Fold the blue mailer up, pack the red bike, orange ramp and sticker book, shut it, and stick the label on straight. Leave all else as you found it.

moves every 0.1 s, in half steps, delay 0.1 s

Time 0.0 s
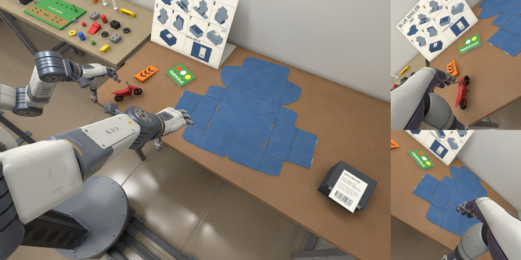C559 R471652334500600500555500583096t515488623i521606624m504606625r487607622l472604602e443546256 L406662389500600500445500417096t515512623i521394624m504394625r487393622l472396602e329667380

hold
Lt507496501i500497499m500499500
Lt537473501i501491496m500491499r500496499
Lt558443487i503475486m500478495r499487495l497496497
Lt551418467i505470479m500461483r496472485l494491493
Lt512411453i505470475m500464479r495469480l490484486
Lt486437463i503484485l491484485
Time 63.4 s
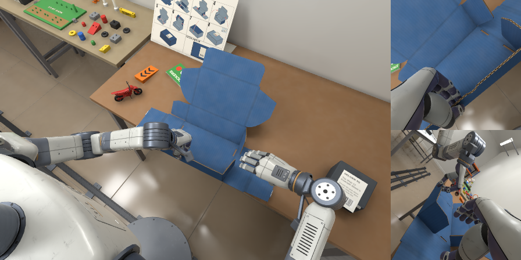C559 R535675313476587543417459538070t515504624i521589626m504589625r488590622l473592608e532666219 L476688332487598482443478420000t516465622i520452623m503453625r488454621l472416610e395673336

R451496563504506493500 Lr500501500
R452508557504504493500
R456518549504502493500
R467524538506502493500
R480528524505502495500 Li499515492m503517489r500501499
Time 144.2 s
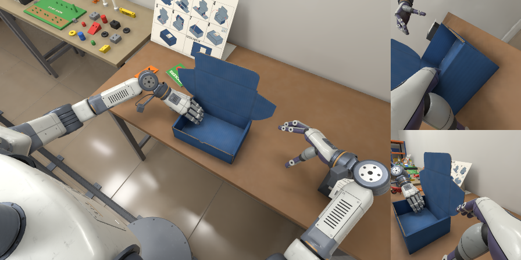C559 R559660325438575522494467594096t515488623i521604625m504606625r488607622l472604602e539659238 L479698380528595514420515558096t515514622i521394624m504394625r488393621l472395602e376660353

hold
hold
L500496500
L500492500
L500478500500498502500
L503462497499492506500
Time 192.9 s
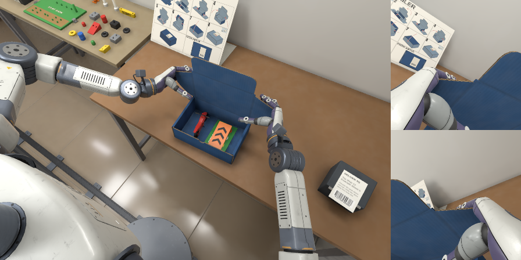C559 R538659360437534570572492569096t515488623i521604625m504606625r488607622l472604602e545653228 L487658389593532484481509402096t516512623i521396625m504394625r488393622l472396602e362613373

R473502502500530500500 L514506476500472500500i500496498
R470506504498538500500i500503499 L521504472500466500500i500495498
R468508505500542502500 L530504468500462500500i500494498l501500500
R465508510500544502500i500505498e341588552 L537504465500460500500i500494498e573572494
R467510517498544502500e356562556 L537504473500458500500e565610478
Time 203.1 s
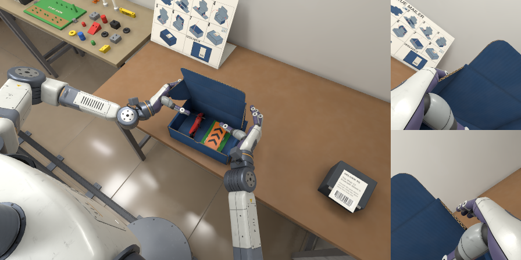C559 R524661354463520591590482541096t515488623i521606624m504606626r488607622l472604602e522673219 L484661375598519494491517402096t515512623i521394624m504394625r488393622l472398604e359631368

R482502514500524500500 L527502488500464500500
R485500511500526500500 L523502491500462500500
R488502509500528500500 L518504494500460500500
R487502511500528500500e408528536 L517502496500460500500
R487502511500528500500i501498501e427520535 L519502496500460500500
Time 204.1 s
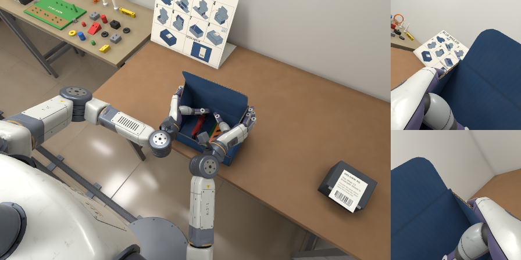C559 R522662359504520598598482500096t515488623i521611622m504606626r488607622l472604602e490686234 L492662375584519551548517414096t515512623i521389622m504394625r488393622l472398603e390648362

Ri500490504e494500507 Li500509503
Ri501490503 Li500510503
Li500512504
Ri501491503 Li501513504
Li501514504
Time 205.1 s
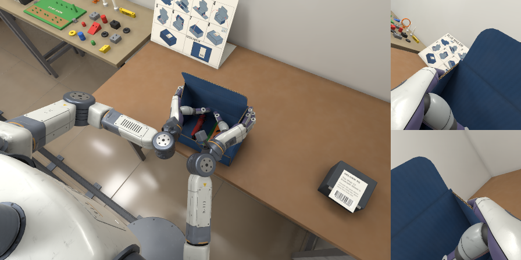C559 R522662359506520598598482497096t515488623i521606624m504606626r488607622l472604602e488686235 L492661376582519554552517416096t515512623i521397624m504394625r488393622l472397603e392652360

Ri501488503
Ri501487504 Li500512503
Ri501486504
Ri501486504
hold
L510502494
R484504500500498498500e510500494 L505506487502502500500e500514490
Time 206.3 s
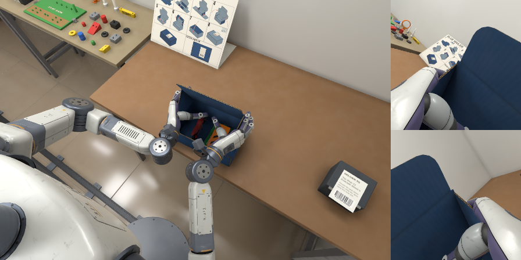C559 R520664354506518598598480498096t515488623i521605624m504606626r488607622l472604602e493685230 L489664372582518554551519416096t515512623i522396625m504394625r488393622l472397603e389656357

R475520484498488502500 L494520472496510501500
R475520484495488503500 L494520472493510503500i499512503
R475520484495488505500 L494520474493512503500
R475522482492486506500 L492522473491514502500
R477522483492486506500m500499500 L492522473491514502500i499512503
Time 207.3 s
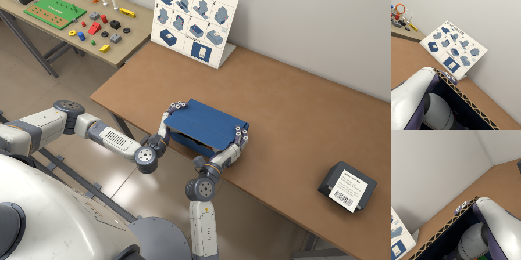C559 R514672345492524597599487512096t515488623i521594627m504611624r487608621l472604602e497683216 L484671362588524541540512409096t515512623i521405627m504390624r487392622l472397603e380658355

Ri500497501m500492502 Li500502500m499507501
Ri499499500m500493502 Lm499507502r501502500
Ri499503499m500493501 Li500497499m499508502
Ri499507498 Li500489498r502503500
Ri500510497 Li500488497m499507501
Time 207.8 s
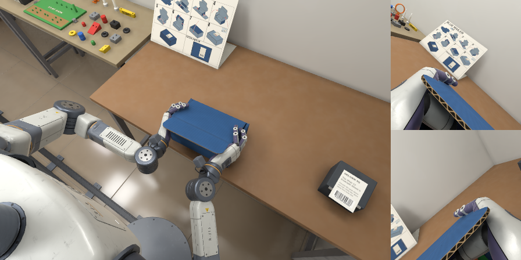C559 R514672345491524597598487512095t515488623i521592628m504605625r487608621l472604602e498683216 L484671362588524541539512409096t515512623i521406627m504393625r486391621l472397603e380658355

Ri500512497r501498501 Lm499506501r502504501
Ri500513496m499497501 Li500497499
Rr501497501 Lr502504502
Ri501505499m499498501 Lr502504502
Ri501503499m499498500r501496501
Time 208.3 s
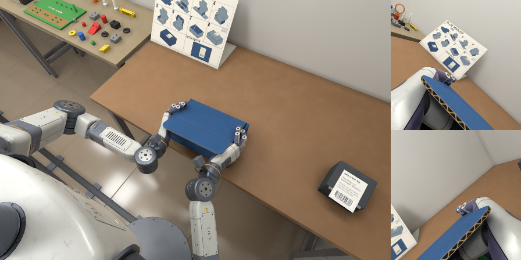C559 R513672345491524597598487512096t515488623i520603625m505605626r487609621l472604602e498683216 L484671362588524541539512409096t515512623i521395625m504395626r487392621l472397603e380658355

Lm499504501r502505501
Rm498498500r501496501 Lr502505501
hold
Rm498499500r501495501 Lm498503500
R505502495503488503500 L496500499499512496500r502505502
R513500487505476505500 L489498502500522492500
R529496472505466505500e598452446 L476498507498534489500e429458525
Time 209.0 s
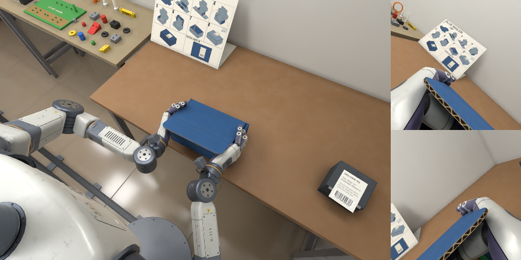C559 R514672345487523596598487516096t515488623i521606624m504605625r487607621l472604602e499683215 L484671362590523538536512407096t515512623i521394624m504395626r487393622l472397603e379657356

R542492460502462502500m498500500r501496501e621430435 L468500513499538487500m498502500r502505501e412446527
R552484450495464497500m499501500r501499501 L454508522497538487500m499500500e401440519
R558476443488466491500m501502500r500502500 L448516529495536487500m499498499r500499499e404444509
R562464442483472484500r499503499 L455528537493530484500m500498500r499496499
R566454445479478475500 L474534541495522485500m501497500r498496499
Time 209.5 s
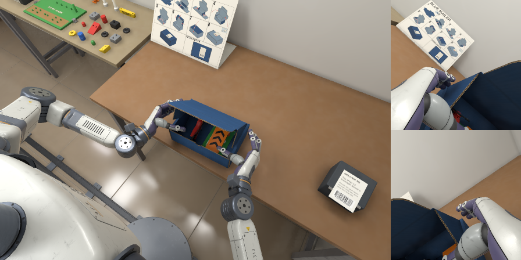C559 R524668333461528588589487544096t515488623i521606624m503605626r488605622l472604602e526664200 L475673365599513509508507401096t515512623i521394624m503396625r489397622l472397603e359646360

R564444463480480469500 L495534542497514487500
R558440480481480467500r500501500 L507528541497508493500r499499500
R547436502483480467500 L508528528r500499500
R537436519483482465500e550402526 L505530515
R531436526487482468500e536426531 L501526504
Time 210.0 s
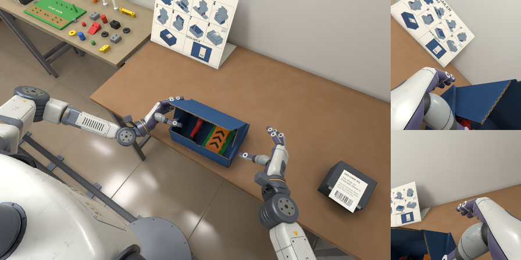C559 R537656327457551575575474561096t515488623i521606624m504606626r487607622l472604602e550630195 L474680373600506500500504400096t515512623i521394624m504394626r487393622l472397603e355644360

R527442527488482471500e528440531 L500514502500500500500
R520462519492488482500
R510482510 Lt493499500
R503496503498500498500 Lt491499500
Lt490498500
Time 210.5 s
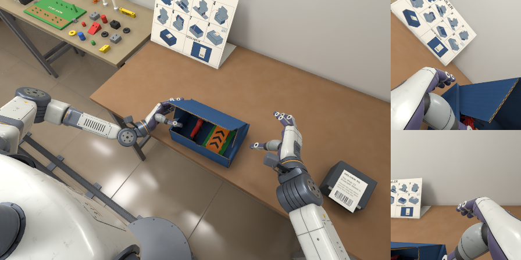C559 R542647331460563566564467570096t515488623i521606624m504606626r487607622l472604602e556617201 L474682374600506499499503400096t521513623i521394624m504394626r487393622l472397603e356645360

Lt489498500
Lt489498500
R497498505498500498500t500509501i500486501m500491499r500490500l500493504 Lt489498499
R490490516490498490500t500511501i500485501m500488499r500488500l500491505 Lt489498499
R482480527482496481500t500513501m500488500r500488500l500491504 Lt488497499
R476472535475496476500t500505500r500495500l500496502 Lt491498499
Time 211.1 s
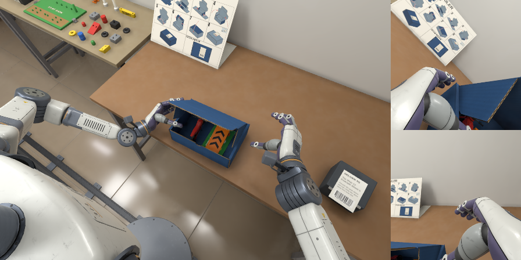C559 R541646332462566565563467570086t515495624i521594625m504598625r488599622l472599605e556617202 L474681374600506499499503400096t517512623i521394624m504394626r487393622l472397603e356645360

R471468537471494473500i500498500m500499500r500496500l500497501 Lt493498500
R469468538469494473500t500508501i500496501m500497500
R466468540468494470500t500503500i500499500m500499500 Lt494497500
R464472541467496472500t500501500i500501500m500498500
R453474545469496473500 Lt494497500
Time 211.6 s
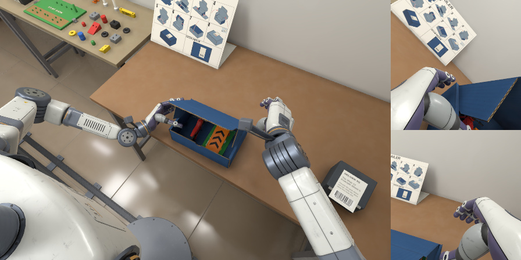C559 R535639339476586546553472580070t515505625i521588626m504591625r488592622l472593608e560616219 L474681373600506500499503400096t517513623i521394624m504394626r487393622l472397603e356645360

R433480552470498477500e498480635 Lt496497500
R413488560470500479500 Lt494497500
R402496562473504484500 Lt500497500
R394502562476506486500 Lt496497500
R392506562476506488500 Lt500497500
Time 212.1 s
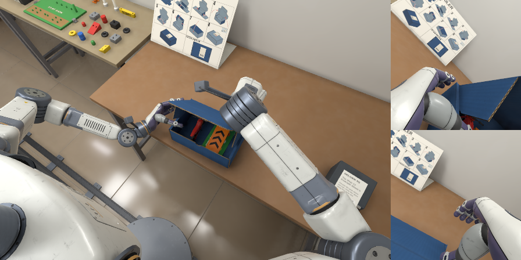C559 R519635351493597523548483586073t515503625i521590625m504591625r488592622l472593608e559612252 L474682374600506500499503400096t518511622i521394624m504394626r487393622l472397603e356645359

R392506560478504489500e426472643 Lt494497500
R395508556478504489500e422472626 Lt496497501
R400516545481504494500e420480607 Lt494498501
R410526527484502498500
R428534508489500502500
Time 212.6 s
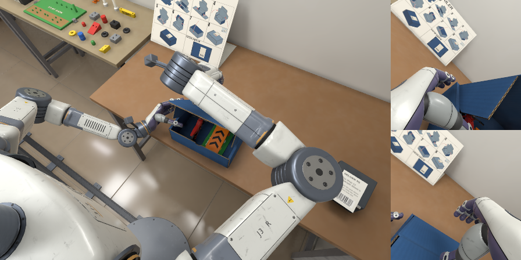C559 R493637364502600505550495586073t515503625i521590625m504591625r488592622l472593608e541607285 L474682374600506500499504400096t518510623i521394624m504394626r487393622l472397603e356645359

R449540488
R467544474498500502500
R477548468
R482550471
R486554478
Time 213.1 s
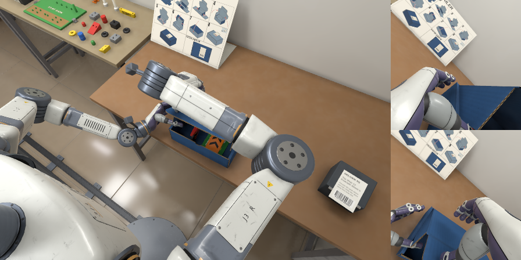C559 R481646361501600499551500586072t515504625i521590625m504591625r488592622l472593608e535611291 L474682374600506500499504400096t518509623i521394624m504394626r487393622l472397603e356645359

R493560486e504528491
R499566496t501498500e504526491 Lt494498500
R506564508t501497500 Lt495498500
R512562519t501497500 Lt494498499
R518554529
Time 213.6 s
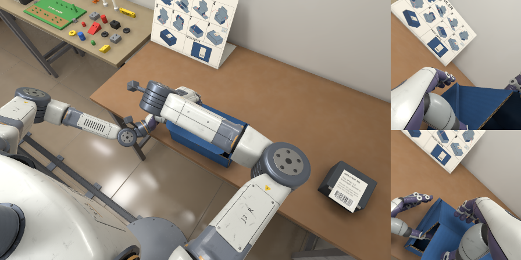C559 R479659358501600499550501586072t514504624i521590625m504591625r488592622l472593608e535617290 L474682374600506500499504400096t519509623i521394624m504394626r487393622l472397603e356645360

R521544534t502499500
R520532531t502502500 Lt497501500
R514518520t501503500i500499500r500498500l500499501
Rt500508501i500497500m500498500r500493500l500494501 Lt494501500
Rt500511501i500495500 Lt492500499
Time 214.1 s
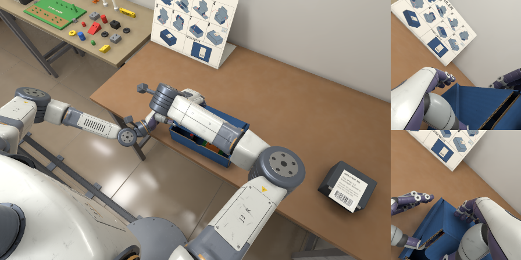C559 R483667364500600499550501586078t515498624i521590625m504591625r488591622l472593608e534621289 L474682374600506500500503400096t520507624i521394624m504394626r487393622l472397603e356645360

Rm500498500 Lt492500499
Rt501509501i500497500
Rt501505501i500499500
hold
Rt500503500
Rt500502500i500500501m500501500
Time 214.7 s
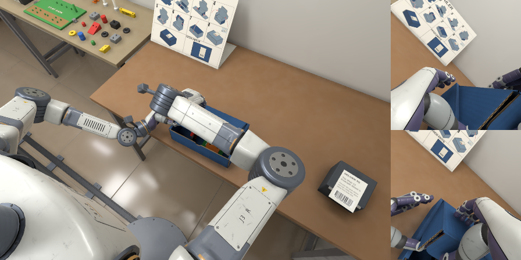C559 R483667364501600499550500586074t515500624i521589625m504589625r488585622l472586609e535621289 L474681374600506500499503400096t520506623i521394624m504394626r487393622l472397603e356645360

hold
hold
hold
Rt501506501i500498500m500499500
Rt501508501
Ri500497500
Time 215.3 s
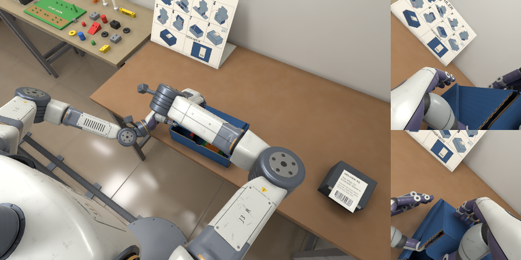C559 R483667364501600499550500586076t515499624i521589626m504590625r488585622l472587609e535621289 L474681374600506500499503400096t520506623i521394624m504394626r487393622l472397603e356645360

R502502502
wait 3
R502502502
hold
hold
R502502502
Rt501505501
Rt500502500i500499500 L495498503
Rt500499500i500501500m500501500r500501500l500501500 L486488507
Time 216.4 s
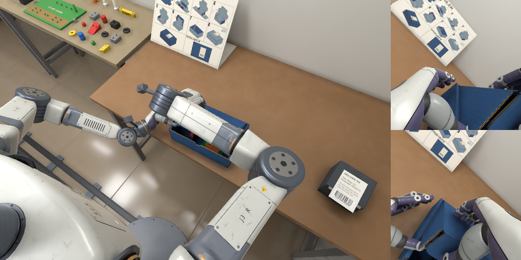C559 R482667364501600499550500586074t515501624i521589626m504590625r488585622l472587609e534621290 L474681374600506500499503400096t520506623i521394624m504394626r487393622l472397603e355644360

Rt500498500i500502500m500502500r500502500l500502500 L470480514504504501500
Ri500501500 L452478520506508501500
L441472526509514506500
Rt499503500 L437466527513516513500
Rt500504501i499500500r500504500l500503500 L441456524518518519500t503502501
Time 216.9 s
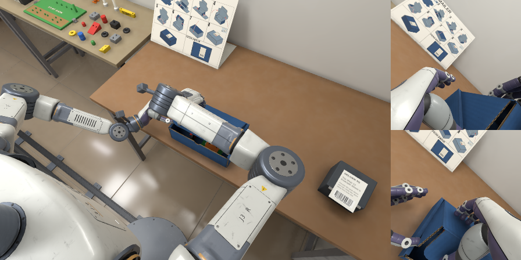C559 R482667364501600499550500586082t515495624i521592626m504592625r488587622l472589609e534621290 L466677377600508495495506400096t512508622i521394624m504394626r487393622l472397603e347638360

Rt500509501i500498500m500498500r500499500l501500500 L450452520522516521500t503504501
R501510496507500495500t500511501i500496500r500499500 L461454518522514519500
R499522494516500491500 L473466512517510516500t501502500
R497534487524500485500t499509501i500496500m500496500r500499500l500499500 L486480509510506510500
R495540485528500484500t499506501m500497500r500499500 L495492503
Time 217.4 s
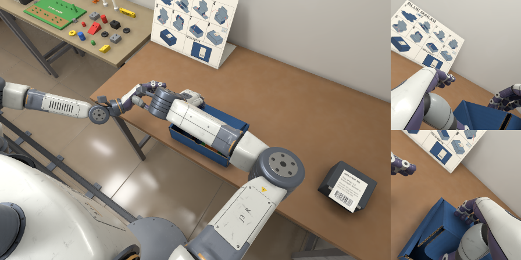C559 R482668364503600504550495586077t516499624i521591625m504591625r488587622l473588609e535622289 L455668381596525486481520404096t515512623i521394624m504394626r487393622l472397603e334624357

R493540484526500485500t499504500i500498500m500498500 L500500502
R493536484516500491500t498503500i500499500
R493528484495500503500t498502500
R493522484477500513500m500498501r500501500e500500500
R493518486465502521500t500503501i499498501
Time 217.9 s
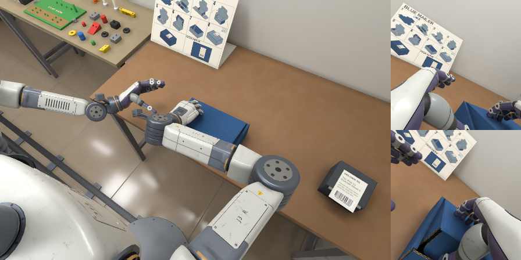C559 R481675361512597520549477584079t515499624i522592625m504593625r488587622l473588609e534628287 L454667382595527485479521404096t515512623i521394624m504394626r488393622l472397603e333622357

R493518486462502522500r500499500
R492522488471500518500r500499500
R495522493481498512500t500499500i500502500m500499500r500506500l500505499
R497516497
R498514498t500499499i501503499
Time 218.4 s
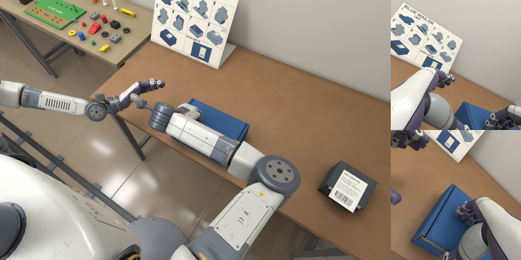C559 R479679357499600497551503586076t515501625i521591626m504593625r488590622l473591608e534628287 L454667382595527486479521404096t515512623i521394624m504394626r487393622l472397603e333622357

R498500500l500502499
R500480500
R500456502m500498501e502472509
R500440502
R498454500i500499500
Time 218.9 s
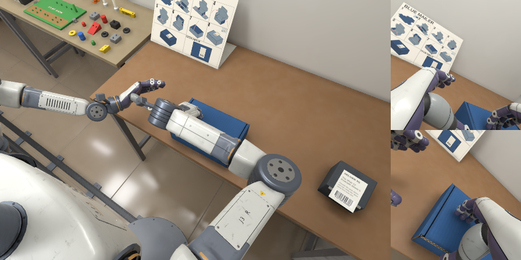C559 R479675357498600495551505586078t515500624i521593625m504593625r488593622l473594607e535626287 L454667382595527485479521404096t515512623i521394624m504394626r487393622l472397603e333622357

hold
R500496500
hold
hold
R500500500
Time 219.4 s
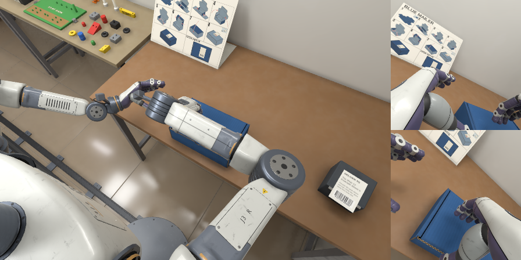C559 R479669357498600495550505586077t515500624i521593625m504592626r488593622l473594607e535623288 L454667382595527485479521404096t515512623i521394624m504394626r487393622l472397603e333622357

hold
R500500500
hold
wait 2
R520498484505502495500t500513501i500487501m500490500r500489500l500483502
R544496469510504492500t500514501i500486501m500488500r500488500
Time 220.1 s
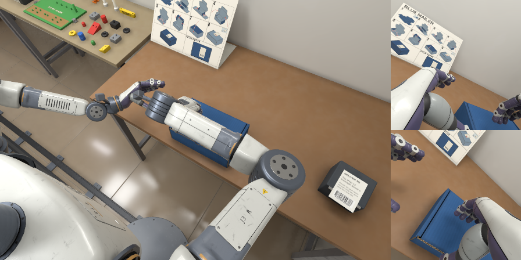C559 R479669357498600495550505586077t515500624i521593625m504592626r488593622l473594607e535623288 L454667382595527486479521404096t515512623i521394624m504394626r487393622l472397603e333622357

R569492448515506487500t500513500i500487500m500488500r500488500
R586490437520506484500t500509500i500496500m500490500r500494500e562492424
R592490431522506483500t500502500i500495500m500495500r500495500e565486412
R596490431522506483500t500502500m500496500r500495500e563486402
R593490433520506482500t500499500i500499500m500499500e556488398
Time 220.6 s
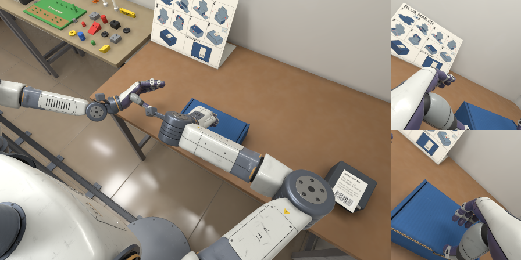C559 R495667345509599509554488583046t515516625i521578626m504576626r488579622l473577609e547622274 L454667382595527485479521404096t515512623i521394624m504394626r488393622l472397603e333622357

R594492431520508482500t501508499i499496499m500496499e549490392
R594492429523508481500t500503500i500499500m500499500e543490385
R594492431523508481500t500507499i500495499m500498499e536492377
R593494433522506483500t500499500i500501500m500501500e525488372
R596498431520506482500e516486366
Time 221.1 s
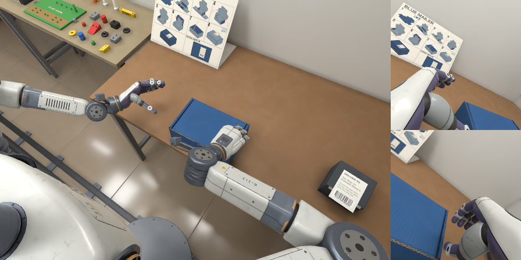C559 R518665330524593526555465576038t515521624i521573625m504574625r488575622l473577609e559619247 L454667382595527485479521404096t515512623i521394624m504394626r487393622l472397603e333622357

R596504430520506482500e506484364
R596508431520506484500e495484368
R596514431520506484500e486484374
R595516433520506484500e481478383
R594522431520506484500e476478396
